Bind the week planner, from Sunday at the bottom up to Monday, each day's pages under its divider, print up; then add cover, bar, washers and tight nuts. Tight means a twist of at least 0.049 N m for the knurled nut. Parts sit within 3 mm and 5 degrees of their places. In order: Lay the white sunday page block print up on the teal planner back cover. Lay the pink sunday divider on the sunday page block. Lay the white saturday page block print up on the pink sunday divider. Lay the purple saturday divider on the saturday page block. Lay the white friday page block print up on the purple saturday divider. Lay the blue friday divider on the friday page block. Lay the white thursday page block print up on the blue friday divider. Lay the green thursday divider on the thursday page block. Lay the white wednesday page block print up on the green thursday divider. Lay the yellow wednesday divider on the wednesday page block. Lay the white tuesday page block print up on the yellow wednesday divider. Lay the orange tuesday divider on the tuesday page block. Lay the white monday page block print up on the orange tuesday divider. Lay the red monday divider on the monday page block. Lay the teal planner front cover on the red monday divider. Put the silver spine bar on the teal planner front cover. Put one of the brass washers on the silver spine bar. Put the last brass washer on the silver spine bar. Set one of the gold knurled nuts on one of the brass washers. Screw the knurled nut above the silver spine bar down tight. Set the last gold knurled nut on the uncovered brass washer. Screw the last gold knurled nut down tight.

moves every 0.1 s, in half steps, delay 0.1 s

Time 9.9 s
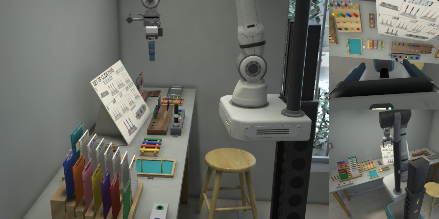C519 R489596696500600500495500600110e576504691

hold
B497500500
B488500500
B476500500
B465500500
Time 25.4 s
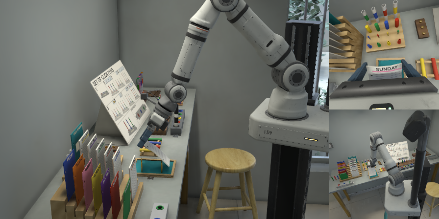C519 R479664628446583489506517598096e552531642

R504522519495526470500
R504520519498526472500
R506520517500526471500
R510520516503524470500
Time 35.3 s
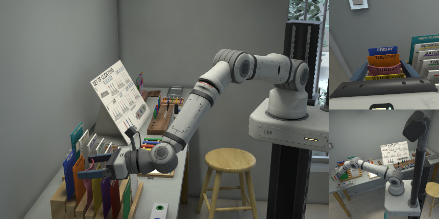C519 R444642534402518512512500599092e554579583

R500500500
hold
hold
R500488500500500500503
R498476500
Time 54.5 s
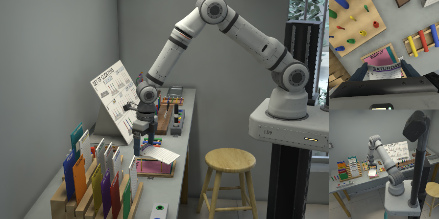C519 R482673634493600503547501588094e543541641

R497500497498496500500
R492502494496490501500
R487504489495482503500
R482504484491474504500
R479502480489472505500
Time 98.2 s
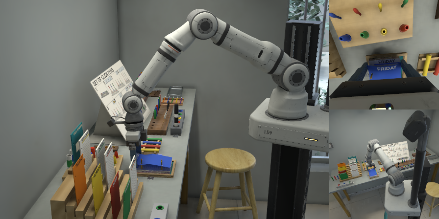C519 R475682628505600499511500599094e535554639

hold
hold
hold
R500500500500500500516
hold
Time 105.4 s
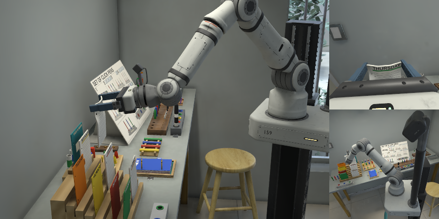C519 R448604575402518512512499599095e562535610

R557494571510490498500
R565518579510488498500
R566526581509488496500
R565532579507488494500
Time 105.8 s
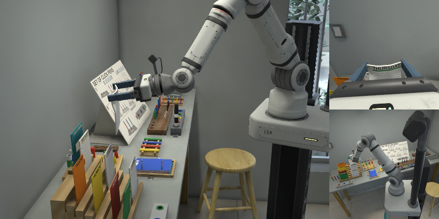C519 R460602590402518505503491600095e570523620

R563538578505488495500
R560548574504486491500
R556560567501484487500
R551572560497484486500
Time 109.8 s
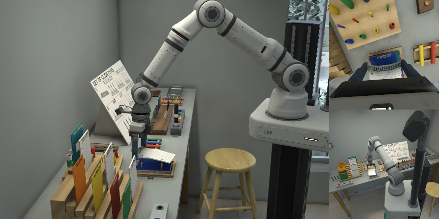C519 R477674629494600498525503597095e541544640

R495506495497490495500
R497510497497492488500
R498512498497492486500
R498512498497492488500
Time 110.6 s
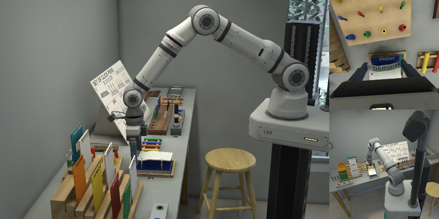C519 R476677628504600495511505599095e537550641

R498504500502498508500
R500508502502502508500
R502512502
R500514500500502502500
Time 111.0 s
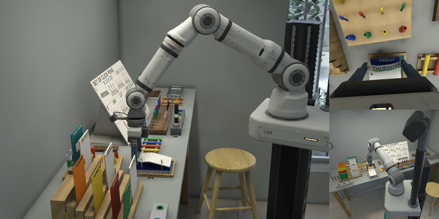C519 R475679628499600496510504599095e537550640

R500516500
R500514498500498500500
R500508498
hold
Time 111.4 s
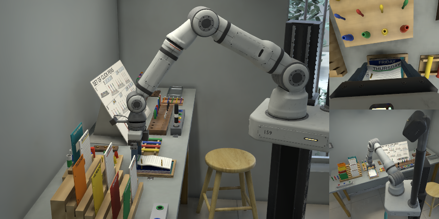C519 R475682627499600496509504599095e536552640

R500500500
hold
R500500500500500500515
hold
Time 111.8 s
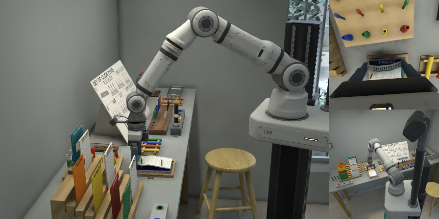C519 R475682628499600496509504599095e536552640

hold
hold
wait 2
R500498502
R501496504
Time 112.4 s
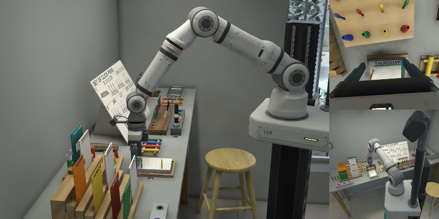C519 R475682627499600496509504599110e536552640

R500492498497500503500
R498486490495500507500
R495476479493502514500
R492464467490502521500
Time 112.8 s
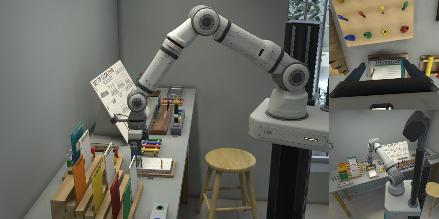C519 R475680627496600494509506599110e537550640

R488452458490502527500
R486448448489502533500
R488446437490500535500
R488448431492500537500
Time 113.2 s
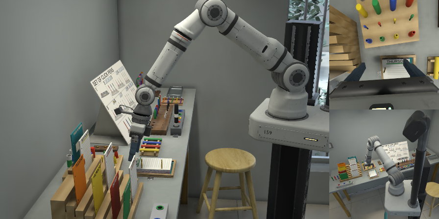C519 R473671618477596487509515598110e543541638

R488450423496498536500
R489454414498498535500
R490456404498498537500
R493460399500498537500
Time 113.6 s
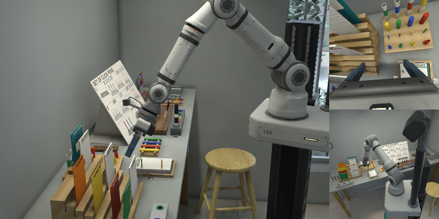C519 R470660602452586483503521598110e551535630

R493462397502498536500
R495464397504498536500
R499470398506500536500
R503474397506502536500
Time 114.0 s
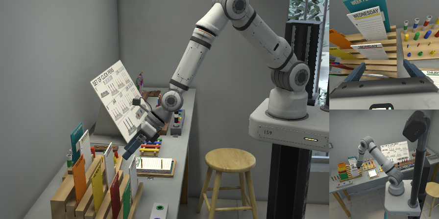C519 R469652580431571484496519598110e557535617

R509480397506504536500
R514486400508506535500
R521494403510508535500
R526500406512510534500
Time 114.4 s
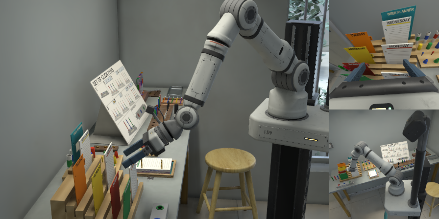C519 R471648558415551490495512599110e562542601

R533506410512514532500
R536512416511516530500
R535514428510516526500
R530514442507516523500
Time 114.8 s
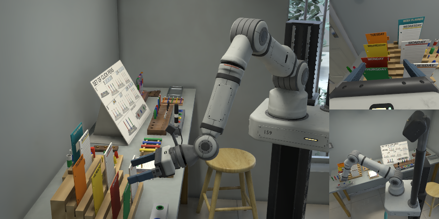C519 R477649539405530502503503600110e567557583

R522508460504512516500
R515506476500506510500
hold
hold
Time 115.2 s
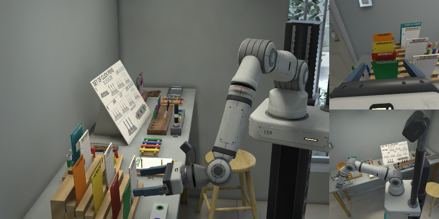C519 R482652529402518512512500599110e571569573

R498498500500500500500
hold
hold
R497504503
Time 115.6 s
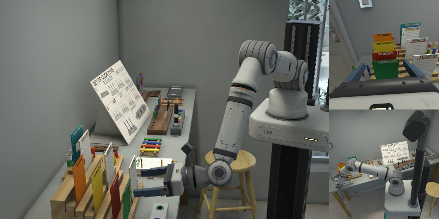C519 R482652529402517512512500599110e571570573

R491510504
R483518506
R475522508
R471518509
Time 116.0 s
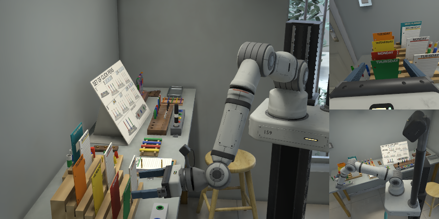C519 R480654530402517512512500599110e570572573

R469510507
R474506504
R482504502
R492502502
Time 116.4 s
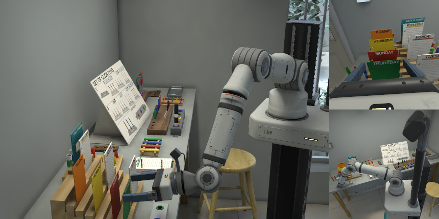C519 R474657531402517512512500599110e566576574

hold
hold
R500498500500500500484
hold
hold
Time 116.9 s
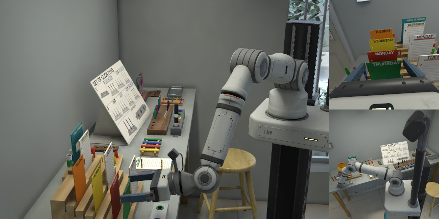C519 R473657531402517512512500599110e566576575

R500500500
hold
hold
hold
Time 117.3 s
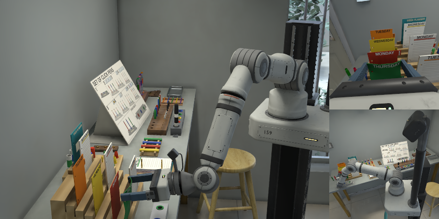C519 R473657531402517512512500599095e566576575

hold
R500490502
R500476502
R498454500
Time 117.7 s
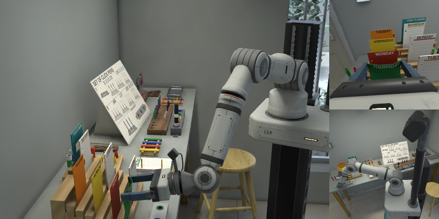C519 R473656531402517512512500599094e566576575

R497440505
R502440528506494499500
R507448556512488499500
R511464582514484499500
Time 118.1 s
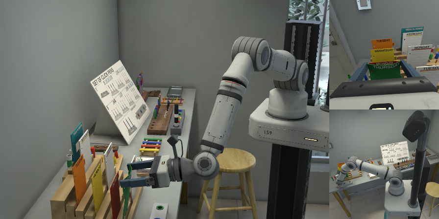C519 R473646533402517511510499599094e567566578

R514482595514482497500
R517492603513482493500
R518494605510482491500
R516494605506484492500
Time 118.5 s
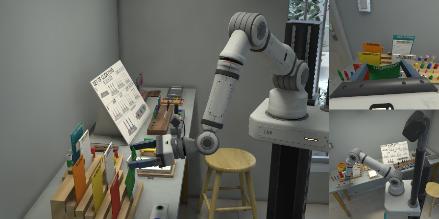C519 R476640552402519499497489599094e566549590

R516494605504486491500
R516494605502486489500
R518496605500488490500
R518496605497492488500
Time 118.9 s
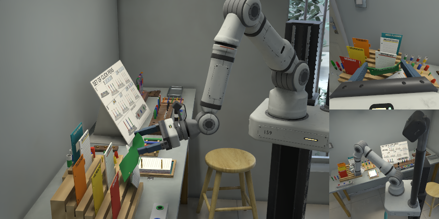C519 R480639575404526488484486598094e563537605

R515496603495494487500
R516496605493494487500
R516498605493496489500
R518496605491498490500
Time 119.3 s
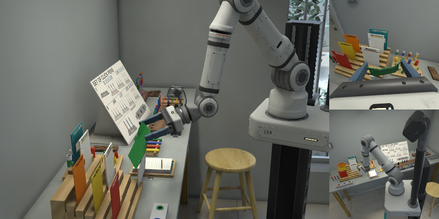C519 R483638598408534481477491597094e562529622

R519502600491500488500
R521532581496502481500
R516566552500502473500
R492578518505500468500
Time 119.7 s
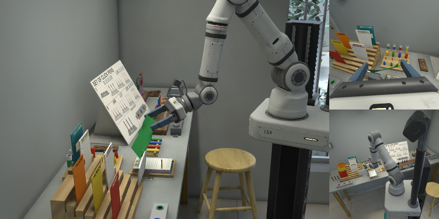C519 R487640619412542479476499597094e561525637

R469572499506502466500
R465556498502506465500
R472542504496512464500
R483532514492516467500
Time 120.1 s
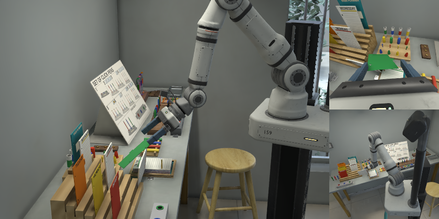C519 R483655620425563482478502598094e555529638

R488524517493518469500
R491522516493520469500
R493520516491522471500
R496522517493522471500
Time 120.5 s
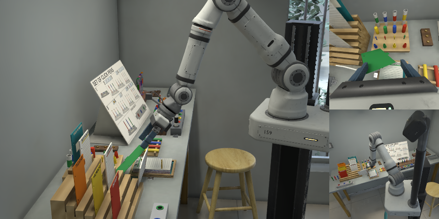C519 R480662624440579486493512599094e553530640

R498522519495524470500
R502522518495524470500
R504520518496524472500
R504520518498524472500
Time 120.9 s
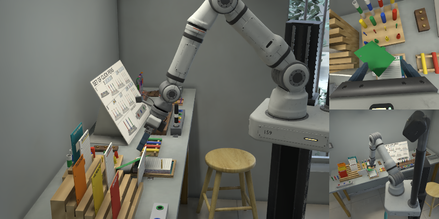C519 R480666627456590492513515598094e551532641

R506518517502522471500
R508518517503522470500
R509516514503522470500
R509514512504520474500
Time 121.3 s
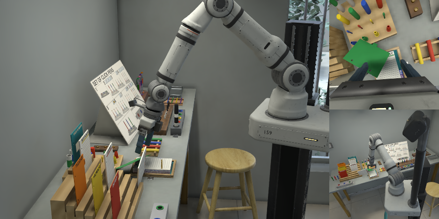C519 R481670631476597498533510594094e547536641

R509510510505518478500
R506508507503512485500
R503504503502506491500
hold
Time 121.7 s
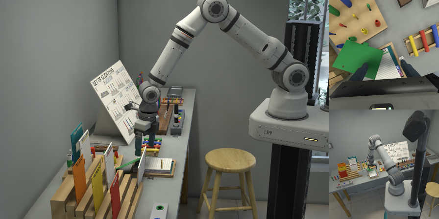C519 R483673633492600503546501589094e544540641

hold
R500494502498504500460
R501488504496508499460
R502478508493512497460
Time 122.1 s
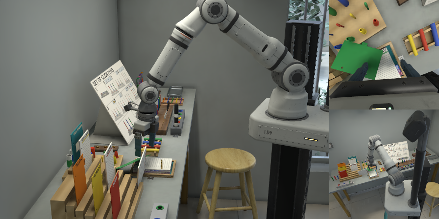C519 R483673633493600503547501588094e544540641

R504472507491516496460
R504472507488518494460
R503476505488516492460
R503484497486518491461
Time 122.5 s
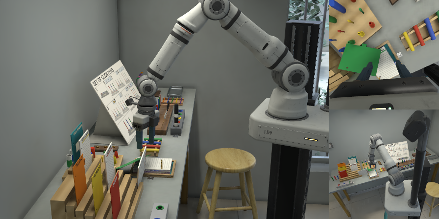C519 R484668635496600497557505582063e546537644

R506488490484520491500
R508492488481520490500
R507496486479518488500
R507498484479518488500
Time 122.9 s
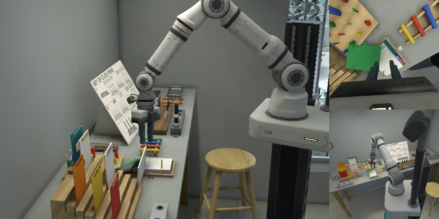C519 R485665634502599485568509572027e546537648

R507498484479518488500
R506496482477518489500
R505496485476518487500
R505496485477518489500
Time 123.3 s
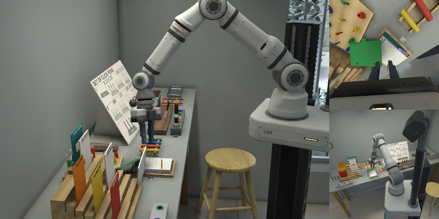C519 R486664630507595469578514561024e544539651

R505496485477518489500
R505496485477518489500
R505496485477518491500
R505494485475516491500
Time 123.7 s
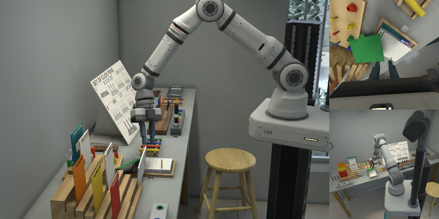C519 R487663627510587452587516547024e542541654

R505492485475516491500
R503494485475518491500
R503496485475518491500
R501496487475518491500
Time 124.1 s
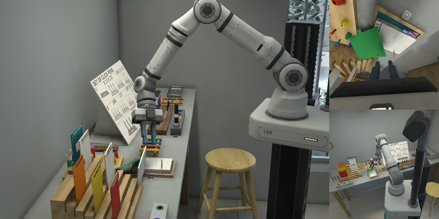C519 R488662623508577436593517532024e541543658

R499498488475518491500
R499500488477518491500
R497500488478518493500
R496500491476518493500
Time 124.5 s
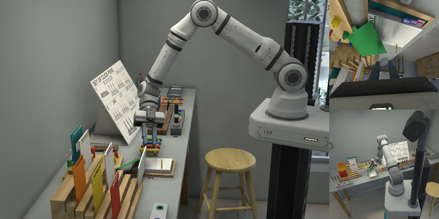C519 R488662620503564423598515516024e538547661

R496502491476518493500
R496502491476520495500
R496500491476520495500
R496502491478518495500
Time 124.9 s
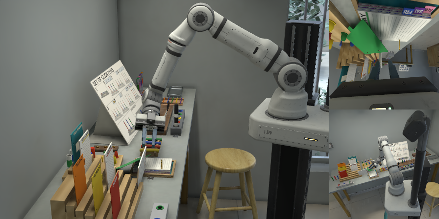C519 R487662618494550413599512500024e536551664

R494502491483516496500
R497500495487512497500
R499500496491508498500
R500500498496504499500
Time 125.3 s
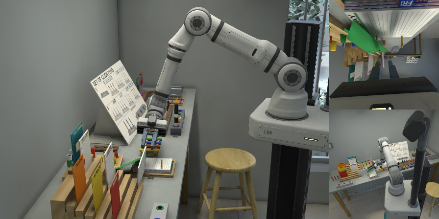C519 R486662617485538409599508487024e534555665

hold
hold
R498504492
R496508481
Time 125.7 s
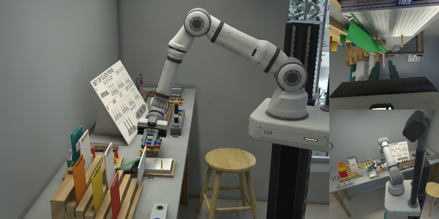C519 R486662616483536408599507485024e533556665

R493512469
R492512465500498498500
R493512469
R494508475
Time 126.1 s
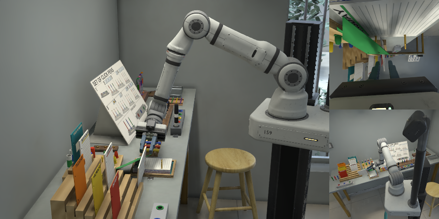C519 R484665611484536408599506486024e532558661

R497504486
hold
hold
R500500500500500500496
R500500500
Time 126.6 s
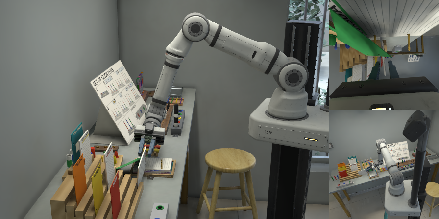C519 R484666607485536408599506486024e531559659

hold
R500500500500500500496
hold
R500500500500500500496
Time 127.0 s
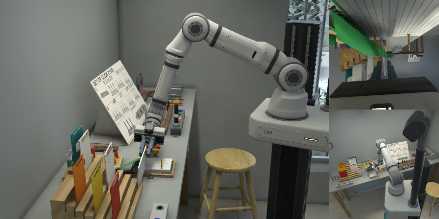C519 R484666607485536408599506486016e531559659

hold
R500500500500500500497
hold
R500498500500500500497
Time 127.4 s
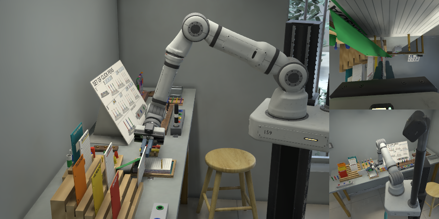C519 R484666607485536408599506486007e531559659

hold
hold
hold
hold
R500496498504500499506
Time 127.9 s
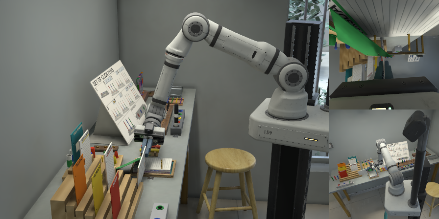C519 R483666607485536408599506486004e531559659

R499494494507500496500
R498490490510500498500
R497488488512500497500
R497486488514500497500
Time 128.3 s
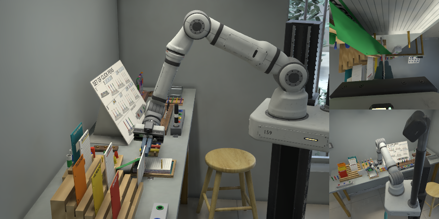C519 R483665606485541410599505486004e532556657

R497486488514500497500
R497488488514500497500
R495488487514500497500
R497488486514500497500
